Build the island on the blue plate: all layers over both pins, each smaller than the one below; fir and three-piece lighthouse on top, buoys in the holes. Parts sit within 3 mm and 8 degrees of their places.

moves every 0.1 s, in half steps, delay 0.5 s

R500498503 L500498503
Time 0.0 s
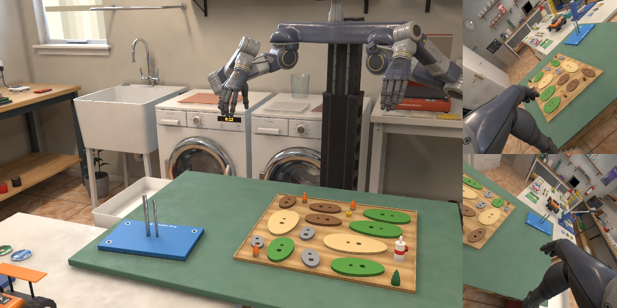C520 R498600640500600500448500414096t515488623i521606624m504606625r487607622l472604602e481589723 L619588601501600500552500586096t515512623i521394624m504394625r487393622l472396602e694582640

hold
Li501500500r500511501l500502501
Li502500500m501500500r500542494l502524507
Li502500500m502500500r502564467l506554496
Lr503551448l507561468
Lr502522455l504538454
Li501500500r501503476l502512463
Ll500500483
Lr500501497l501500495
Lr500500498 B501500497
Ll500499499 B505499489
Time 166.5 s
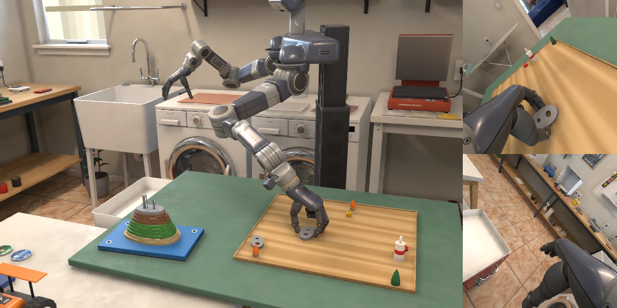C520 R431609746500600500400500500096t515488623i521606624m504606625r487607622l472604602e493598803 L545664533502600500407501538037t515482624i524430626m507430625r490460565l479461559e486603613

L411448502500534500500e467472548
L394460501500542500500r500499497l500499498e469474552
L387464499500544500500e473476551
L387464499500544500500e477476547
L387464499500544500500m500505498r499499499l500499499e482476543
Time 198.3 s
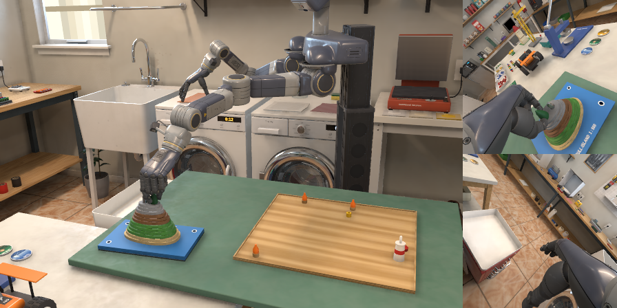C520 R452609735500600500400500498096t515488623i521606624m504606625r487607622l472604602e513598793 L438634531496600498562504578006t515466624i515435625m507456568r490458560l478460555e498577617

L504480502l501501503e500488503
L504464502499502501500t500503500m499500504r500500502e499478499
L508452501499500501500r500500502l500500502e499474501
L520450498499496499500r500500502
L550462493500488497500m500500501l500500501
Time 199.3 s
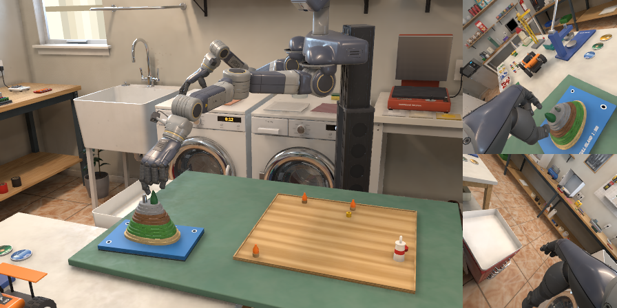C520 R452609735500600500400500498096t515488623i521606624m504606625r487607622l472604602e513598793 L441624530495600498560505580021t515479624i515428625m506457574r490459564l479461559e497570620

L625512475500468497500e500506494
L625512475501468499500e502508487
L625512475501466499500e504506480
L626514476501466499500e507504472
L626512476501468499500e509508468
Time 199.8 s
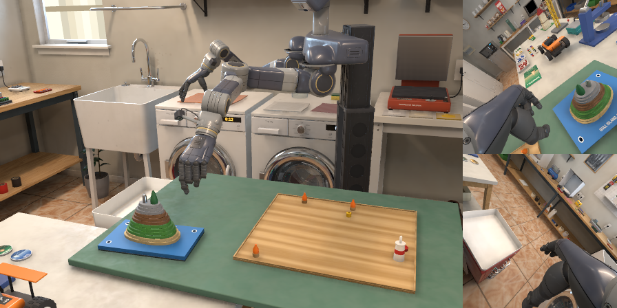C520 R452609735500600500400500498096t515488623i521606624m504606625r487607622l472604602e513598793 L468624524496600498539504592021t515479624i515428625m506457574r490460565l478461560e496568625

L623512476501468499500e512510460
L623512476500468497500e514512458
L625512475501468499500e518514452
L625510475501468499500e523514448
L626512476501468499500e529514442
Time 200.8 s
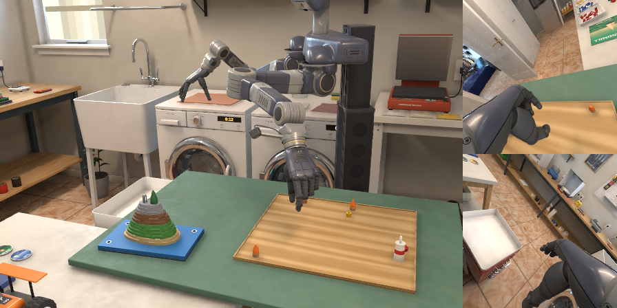C520 R452609735500600500400500498096t515488623i521606624m504606625r487607622l472604602e513598793 L536631510499600498478502597021t515479624i515428625m506457574r490460566l478461560e502571607

L622512478500468500500e564520440
L615516479500470500500e565526450
L599524482499476499500e561530457
L566534490499484499500
L533538498500492500500
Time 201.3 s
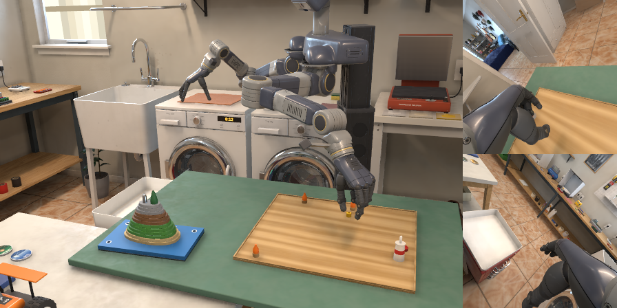C520 R452609735500600500400500498096t515488623i521606624m504606625r487607622l472604602e513598793 L570635503500600499449500586021t515479624i515428625m506457574r490460566l478461560e514575589

L511520498
L504508502
hold
hold
hold
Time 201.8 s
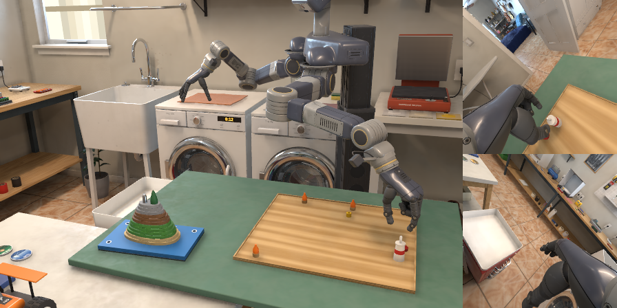C520 R452608735500600500400500498096t515488623i521606624m504606625r487607622l472604602e513598793 L598643497500600500429500571021t515479624i515428625m506457574r490460566l478461560e532583576

L501498501500498500500
L500508503
L498526504
L498540504
L501544504
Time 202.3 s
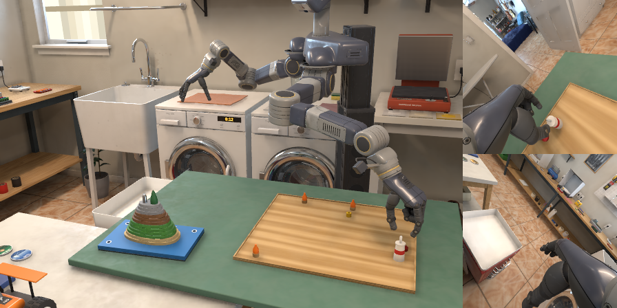C520 R452609735500600500400500498096t515488623i521606624m504606625r487607622l472604602e513598793 L599645497500600500429500570021t515479624i515428625m506457574r490460566l478461560e532584576

L503540503
L503530503
L503518500e503504500
hold
L501498501
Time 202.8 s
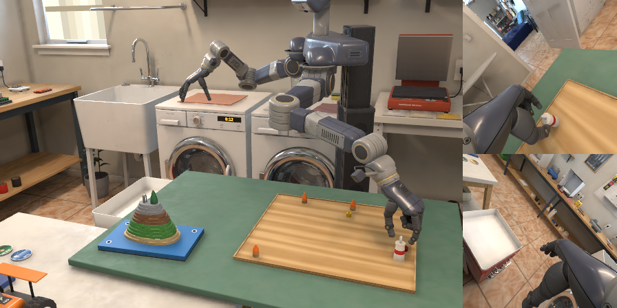C520 R452609735500600500400500498096t515488623i521606624m504606625r487607622l472604602e513598793 L598653498500600500429500570021t515479624i515428625m506457574r490460566l478461560e532589576

hold
hold
hold
Lt500496500i499504500
Li499505500
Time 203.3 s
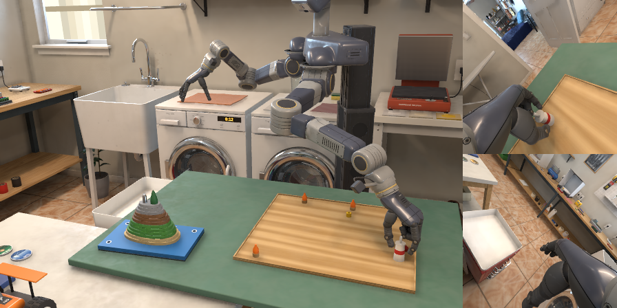C520 R452609735500600500400500498096t515488623i521606624m504606625r487607622l472604602e513598793 L599658498500600500428500570021t515479624i515428625m506457574r490460566l478461560e533591576

Lt500496500i500505500
Lt500496500i500506500
Li500506500
Lt500497500i500506500
Lt500496500i501506500
Lt501497500i501504499r500500499
Lt501493498i501508497m500500497r500500497l501499498
Lt501492498
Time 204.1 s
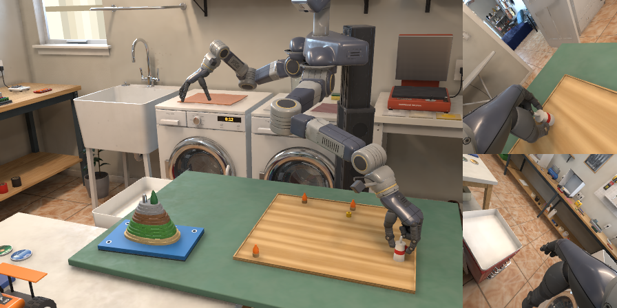C520 R452609735500600500400500498096t515488623i521606624m504606625r487607622l472604602e513598793 L599658498500600500428500570014t515474624i515433626m506457574r490460566l478461560e533591576

L501494501t501490498i501509498m500500497r500500497l501500497
L500474503m500500497r500500497l500500498
L493450504500502500500m500500497r500500497l500500498
L464442511500510500500m500500497r500500497l500500498
L433444514500518500500e447460528
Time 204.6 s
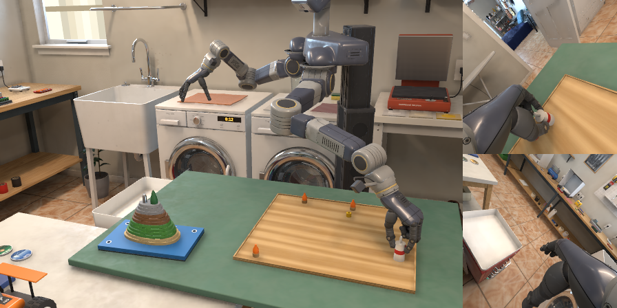C520 R452609735500600500400500498096t515488623i521606624m504606625r487607622l472604602e513598793 L599657498500600500428500570011t515473625i516438626m506457574r490459565l479461559e533591576

L405456520500524500500m500500497r500500497l500499498e437460540
L391468525500528500500e433472551
L384474526500528500500m500500497r500499498l500499498e436474557
L384474526500528500500
L384474526501530501500
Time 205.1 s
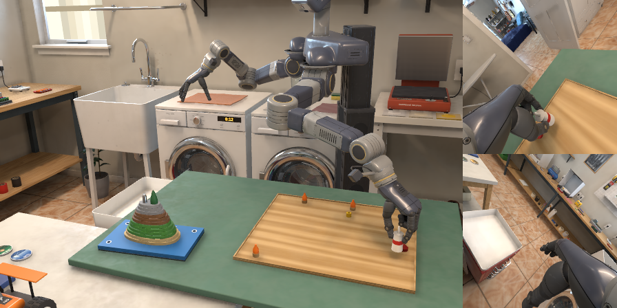C520 R452609735500600500400500498096t515488623i521606624m504606625r487607622l472604602e513598793 L593648499500600500432500573010t515472625i515438626m506456568r490460560l479460555e526584580

L385474524501530501500m500499498r499499499l500499499e454482562
L385474524500530500500e461480559
L384474526500530500500e465476560
L382474524501530501500e471484555
L382474524501530501500e476488554
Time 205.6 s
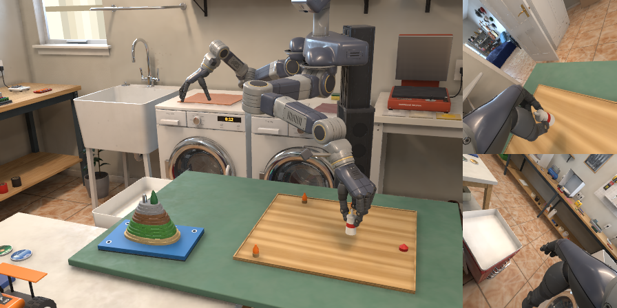C520 R452609735500600500400500498096t515488623i521606624m504606625r487607622l472604602e513598793 L565640504501600499451501587010t515472625i515438626m506456565r490459558l478459553e512578592

L385474524500530500500e480486550
L385472524500528500500e485486543
L382472524501528501500e488490538
L384474526501530501500e491490532
L385474524499530501500e493492528
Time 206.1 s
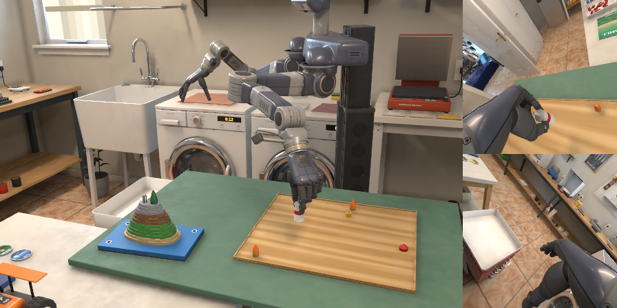C520 R452609735500600500400500498096t515488623i521606624m504606625r487607622l472604602e513598793 L532633511500600500478500598010t515472625i515438626m506455563r490458557l478458552e501573609

L385474524499530501500e494496521
L382474524500530500500e498494513
L382474524501530501500
L385474524501530501500
L385474524499530501500e502502487
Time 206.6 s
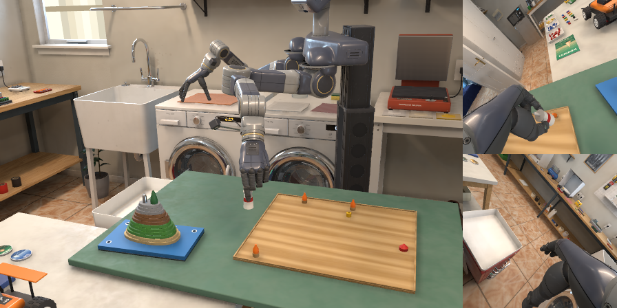C520 R452609735500600500400500498096t515488623i521606624m504606625r487607622l472604602e513598793 L499626518500600500506500600010t515472625i515438626m506455563r490458557l478458552e497569620

L385474524499528501500e506498476
L387474523501528501500e514500461
L398484521501526501500e517508450
L410496519500524503500e520514442
L433514514500518503500e522518443
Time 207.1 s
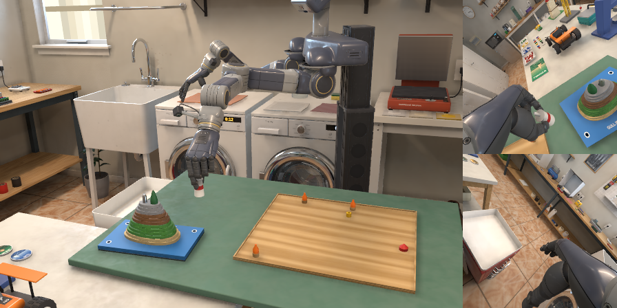C520 R452609735500600500400500498096t515488623i521606624m504606625r487607622l472604602e513598793 L466619524501600500534500594010t515472625i515438626m506455563r490458557l478458552e497568623

L460528509500510503500
L483526505500506503500
hold
hold
hold
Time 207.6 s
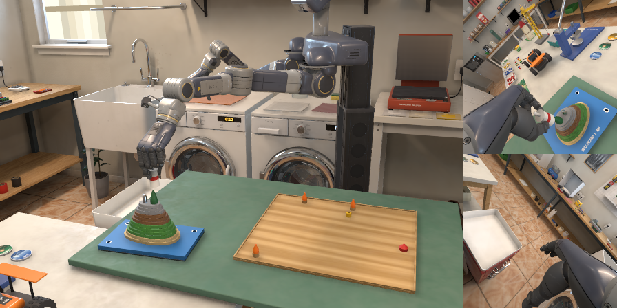C520 R452609735500600500400500498096t515488623i521606624m504606625r487607622l472604602e513598793 L434615530501600500559500581010t515472625i515438626m506455563r490458557l478458552e501570609

L503498503
hold
L505500503
L505502506
L504504507
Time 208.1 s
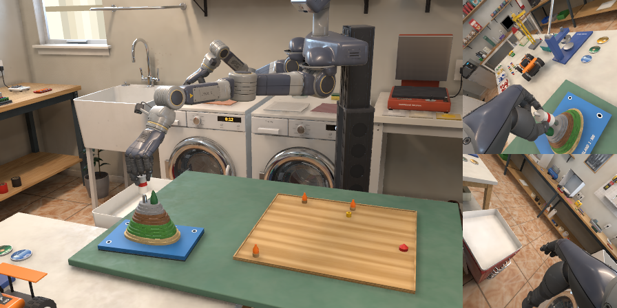C520 R452609735500600500400500498096t515488623i521606624m504606625r487607622l472604602e513598793 L430620531500600500562500579010t515472625i515438626m506455563r490458557l478458552e502572606

L502506506
L504508504
L503510503
L504508502
hold
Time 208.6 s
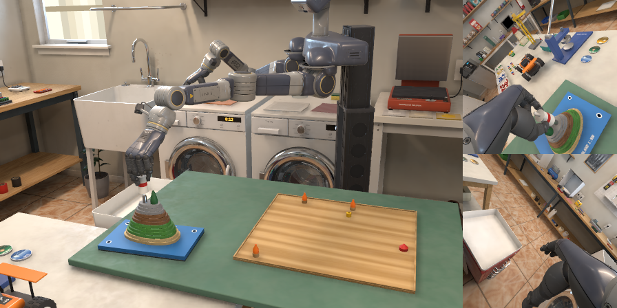C520 R452609735500600500400500498096t515488623i521606624m504606625r487607622l472604602e513598793 L430620531500600500562500579010t515472625i515438626m506455563r490458557l478458552e502572607

hold
L503498503
hold
L504502502
L505512503
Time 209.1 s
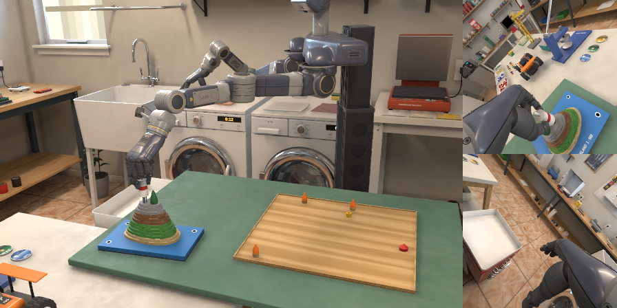C520 R452609735500600500400500498096t515488623i521606624m504606625r487607622l472604602e513598793 L430623532500600500562500579010t515472625i515438626m506455563r490458557l478458552e501574608

L505518503
L503518503
L501512501
L504504502
hold
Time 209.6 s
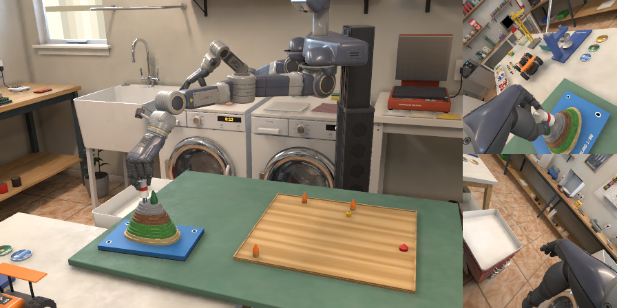C520 R452609735500600500400500498096t515488623i521606624m504606625r487607622l472604602e513598793 L430624532500600500562500579010t515472625i515438626m506455563r490458557l478458552e501574608

L503498503
hold
hold
hold
Lr500499500
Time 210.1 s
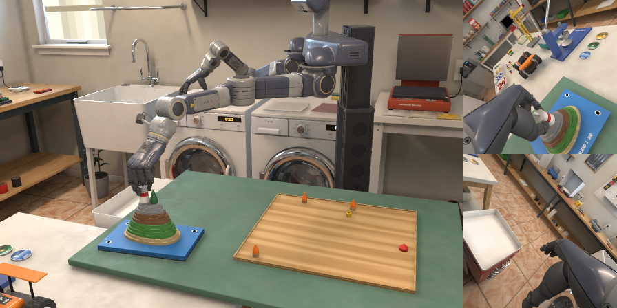C520 R452609735500600500400500498096t515488623i521606624m504606625r487607622l472604602e513598793 L430628532500600500562500579010t515472625i515438626m506455563r490458557l478458552e501576608

Lt501493499i501504499
Lt500505502i499490502m500500502
Lt500521502i499475502r500501502l501501501
Lt499536499i499464499m500500506r500501504l500500503
Lt500532497i500472497m500501509r500502508l500501503
Lt500521496i501480495l501502506
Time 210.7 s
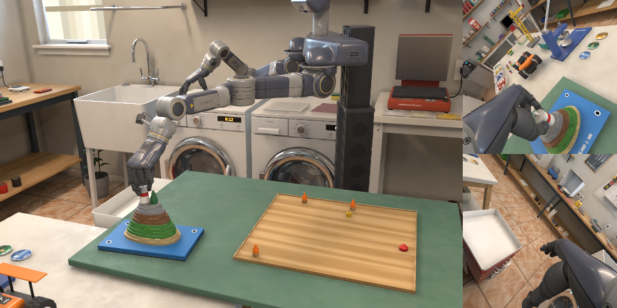C520 R452609735500600500400500498096t515488623i521606624m504606625r487607622l472604602e513598793 L430628532500600500562500579010t515472625i515438626m506455563r490458557l478458552e501576608

Lm500501505r500501505l501502505
Ll501501503
Ll500500502
Ll500500501
hold
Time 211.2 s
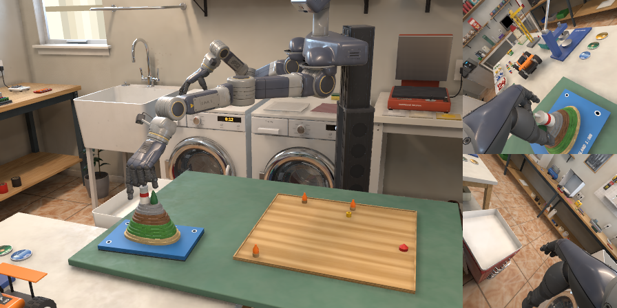C520 R452609735500600500400500498096t515488623i521606624m504606625r487607622l472604602e513598793 L430628532500600500562500579058t515503625i514404626m506456569r490459561l478459554e501576608

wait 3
L511474503500498500500t500487501i500507500
L520452504500494500500t500484500i500511500
L541456510500490500500t500485497
L561476515500484500500t500489491i500510490e476476569
L581496519500478500500t501488484i501512483
L602516522500472497500t501490486i501511484
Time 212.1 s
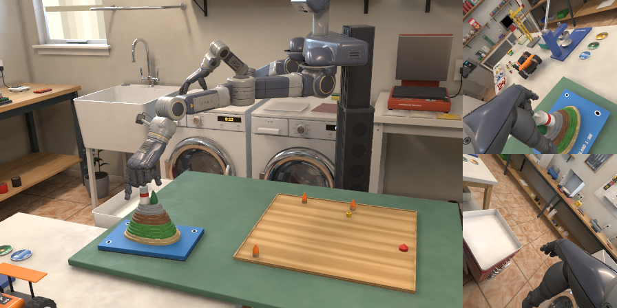C520 R452609735500600500400500498096t515488623i521606624m504606625r487607622l472604602e513598793 L430627532500600500562500579068t515511623i515399625m506457574r490460566l479461560e501575609

L615526521500470497500t501489491i501510491e487506579
L619528523499468499500t501489497i501510498e492502569
L622528523499466499500t500497499i500503499m500500499r500500499l500500499e495504558
L622530523501466499500t500500499i500503500m500499500r501500500l501500500e498508549
L621530521501468499500t500500499i500502500r500500501e499512538
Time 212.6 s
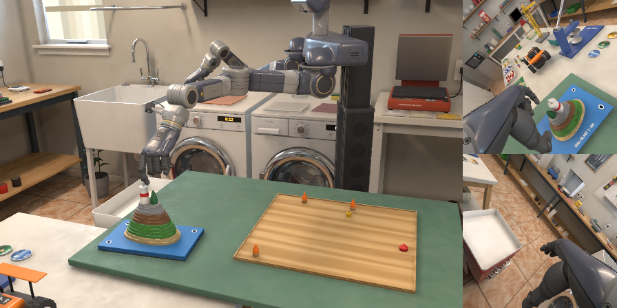C520 R452609735500600500400500498096t515488623i521606624m504606625r487607622l472604602e513598793 L445621535499600500549500587034t516487612i516420613m506457574r490460566l479461560e495570628

L621528521500468497500t500498500m500500501r500500501l500500501e499516533
L621528521500466497500t500497500e500516524
L619530523501466499500t500499500i500502499m500501500r500500499l500500499e500514518
L619530523500468500500t501497499i501505498m500500497r500500497l500500497e501514507
L621528521500468500500t500501500i500501500m500500499r500500499l501500500e500514500
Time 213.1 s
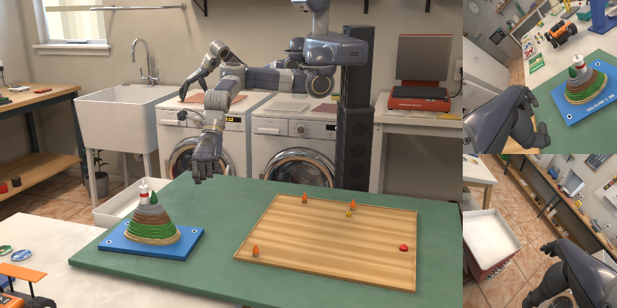C520 R452609735500600500400500498096t515488623i521606624m504606625r487607622l472604602e513598793 L474628540499600500523500597021t517479606i517428608m506457574r490460566l479461559e494570642

L621528521501468499500t500499501i500499501m500500501r500500501l500500501e497512497
L621530521500466497500t500500501e500516484
L618528521499466499500m500500501e498520480
Re499502499 L618528521500468500500i500499500e499520469
L621528521500468500500e500522457
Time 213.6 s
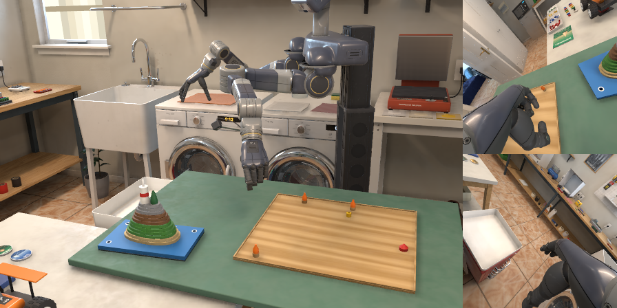C520 R452609735500600500400500498096t515488623i521606624m504606625r487607622l472604602e513598793 L507636546499600500492500600016t517476606i517433607m506457574r490460565l479461559e494573648

L619530523500468500500e502526451
L619530523501468499500
L619528523501466499500
L612532521500468500500
L599538519500474500500e519542435
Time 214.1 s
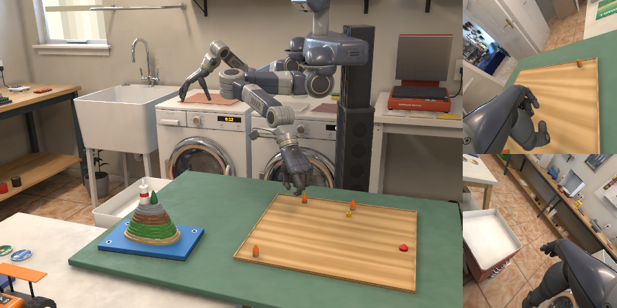C520 R452609735500600500400500498096t515488623i521606624m504606625r487607622l472604602e513598793 L539644552500600500462500592016t517475607i517432608m506457574r490460566l478461560e494577643

L573542516500480500500
L538546509
L514536504500496500500
L504516502
hold
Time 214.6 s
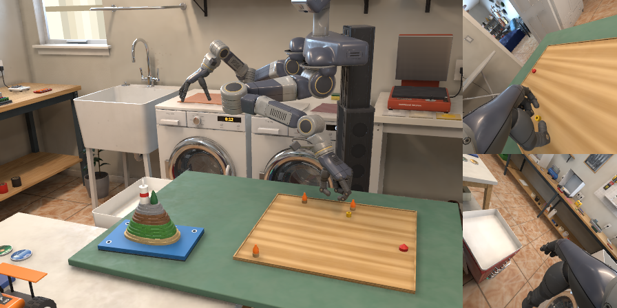C520 R452609735500600500400500498096t515488623i521606624m504606625r487607622l472604602e513599793 L571653558500600500435500576016t517475607i517431608m506457574r490460566l478461560e496588625

hold
L502514496
L502528493499502499500
L502528496
L501520499500500500500
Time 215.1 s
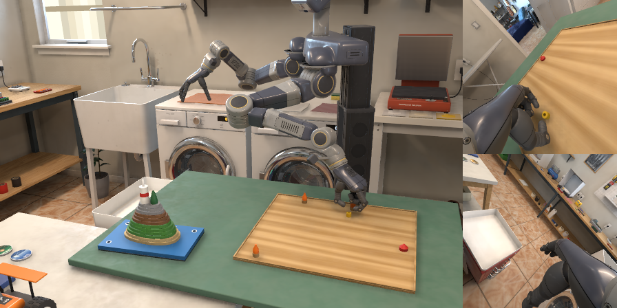C520 R452609735500600500400500498096t515488623i521606624m504606625r487607622l472604602e513599793 L581662560500600500428500570016t517475607i517431608m506457574r490460566l478461560e500596618

L501510501
hold
hold
hold
hold
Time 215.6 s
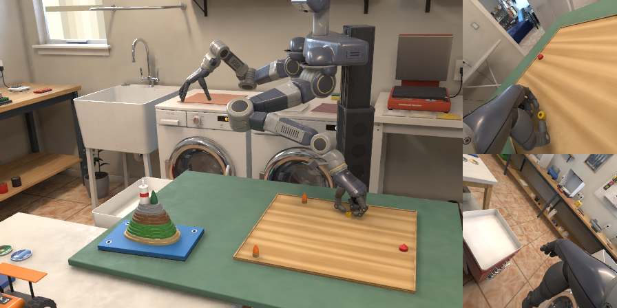C520 R452609735500600500400500498096t515488623i521606624m504606625r487607622l472604602e513599793 L581667559500600500429501570016t517475607i517431608m506457574r490460566l478461560e501600619

L501500499
L500502500
hold
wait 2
Lt500495500i500505500
hold
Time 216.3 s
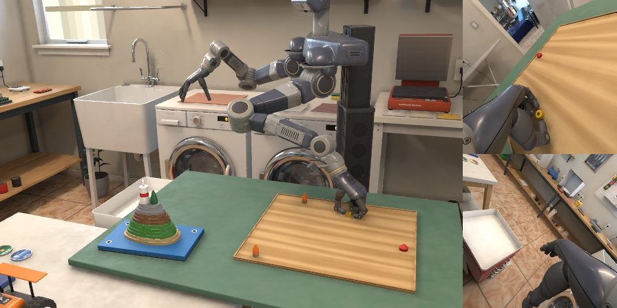C520 R452609735500600500400500498096t515488623i521606624m504606625r487607622l472604602e513598793 L581668559500600500429500570016t517475607i517431608m506457574r490460566l478461560e501600619

Li500505500
Li501505500
Li501505500
Lt501498500i501505500
Lt500497500i500505500
Lt500496500i500505500
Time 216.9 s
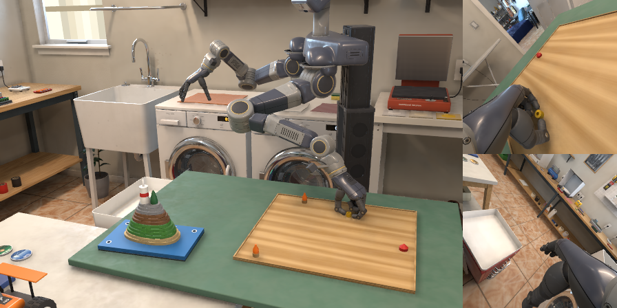C520 R452609735500600500400500498096t515488623i521606624m504606625r487607622l472604602e513599793 L581668559500600500429500570010t517471607i517435608m506457574r490460566l478461560e501600619

Lt500499499i500502499r500500499
Lt501497497i501504497m500500497r500500497l501500498
L500488500
L499462499t500495498i501505498m500500497r500500497l501500497
L480446496500506500500i501506498m500500497r500500497
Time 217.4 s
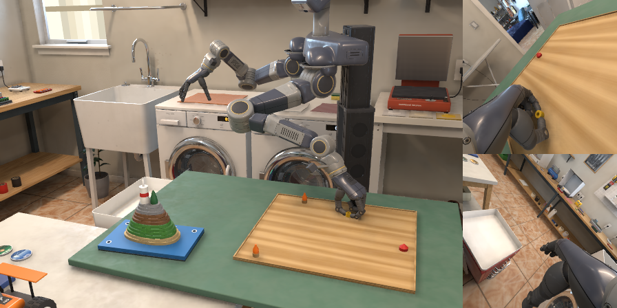C520 R452609735500600500400500498096t515488623i521606624m504606625r487607622l472604602e513599793 L581668559500600500429500570005t517469607i518441609m506457574r490460566l478461560e501600619

L448442490500516500500m500500497r500500497l500500497e477442531
L419448484500524500500m500500497r500500497e474436549
L399458483500528500500e478442565
L389466481500532500500i501506497m500500497r500499497l501499498e483452571
L387466478500532500500e489456566
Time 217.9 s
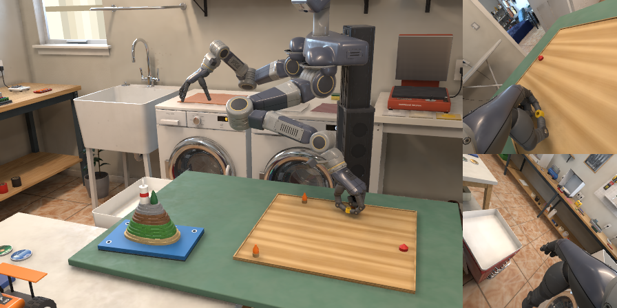C520 R452609735500600500400500498096t515488623i521606624m504606625r487607622l472604602e513599793 L580663559500600500429501570003t518467606i518441608m507457571r490460563l479461557e500598619

L387466478501532501500e494464556
L387466478501532501500m500499498r499499499l500499499e497470548
Re500498500 L387466478500532500500e500474540
L387468478500534500500e501480531
L387468478501534501500t500497498m500499499r500499499l500499499e502484520
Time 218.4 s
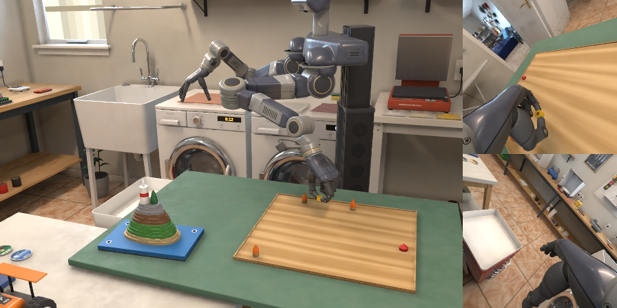C520 R452609735500600500400500498096t515488623i521606624m504606625r487607622l472604602e513598793 L551650554501600500451501587003t517467607i518442609m507457566r490460558l479460553e494581636

L385466479500532503500e502482511
L388464479499532501500e501488507
L388464479500532500500e500488497
L388468479500532500500e501488489
L387466478500532503500
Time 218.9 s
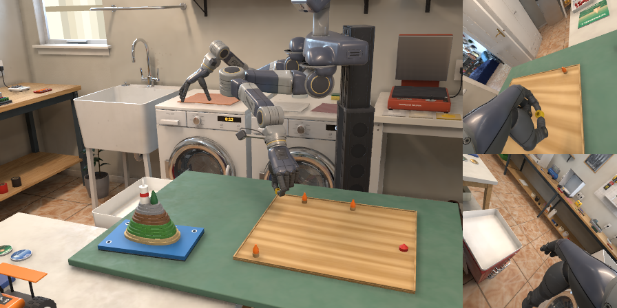C520 R452609735500600500400500498096t515488623i521606624m504606625r487607622l472604602e513598793 L523642548501600500478500598004t517467607i518442609m507456564r490459558l479459552e494575645

L387466478500532503500
L387466478501532501500e501492467
L388466479501532501500e501492456
L388466479500532503500e503494449
L388466479499532501500e505496437
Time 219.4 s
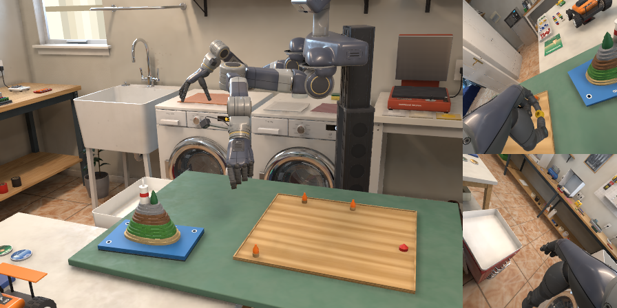C520 R452609735500600500400500498096t515488623i521606624m504606625r487607622l472604602e513599793 L487631542501600500512500599004t517467607i518442609m507455564r490458557l478458552e494570644

L388464479499532501500e510500427
L396468480500530503500e518502420
L415476482500526503500
L431484486500520503500
L450502491500514503500
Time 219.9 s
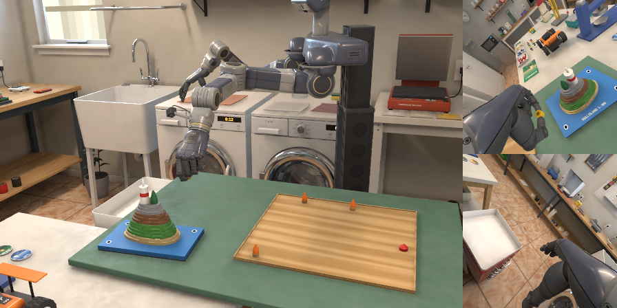C520 R452609735500600500400500498096t515488623i521606624m504606625r487607622l472604602e513598793 L455622536501600500541499591004t517467607i518442609m507455564r490458557l478458552e495569631

L469522495501510501500
L487520498
hold
L503500503500500503500
hold
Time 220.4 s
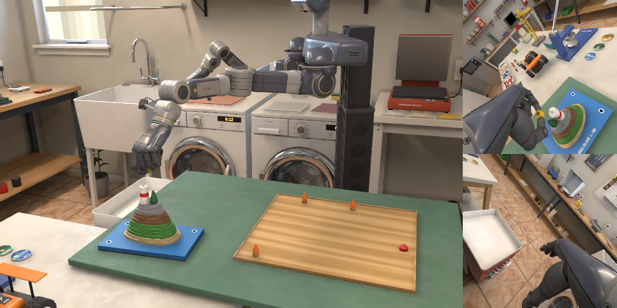C520 R452609735500600500400500498096t515488623i521606624m504606625r487607622l472604602e513598793 L433617531502600499560500580004t517467607i518442609m507455564r490458557l478458552e501570610

hold
hold
hold
L505496503
L507496505
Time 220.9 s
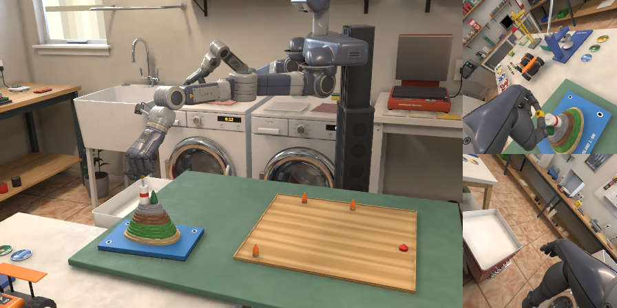C520 R452609735500600500400500498096t515488623i521606624m504606625r487607622l472604602e513598793 L430620531501600500562499579004t517467607i518442609m507455564r490458557l478458552e503572605

hold
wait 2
L504500504
L502502506
L502504506
L504508504
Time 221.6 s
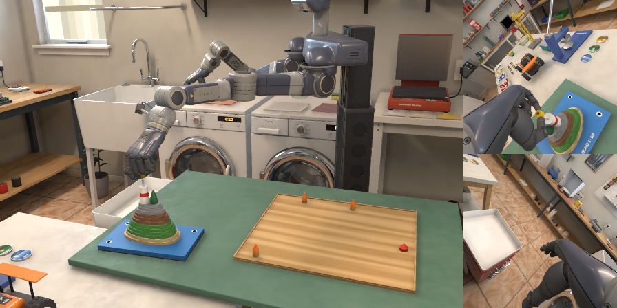C520 R452609735500600500400500498096t515488623i521606624m504606625r487607622l472604602e513598793 L431620531501600500562500579004t517467607i518442609m507455564r490458557l478458552e502572607

L504510502
L503508503
L504502502
Lt500497499i502507496r500499500
L504498502
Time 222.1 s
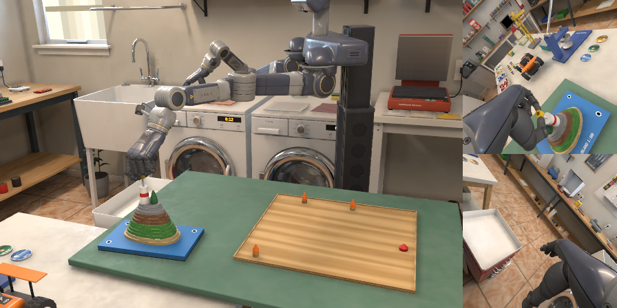C520 R452609735500600500400500498096t515488623i521606624m504606625r487607622l472604602e513598793 L431622532501600500562500579004t517467607i518442609m507455564r490458557l478458552e502573608

hold
hold
hold
L503506503
L503514503
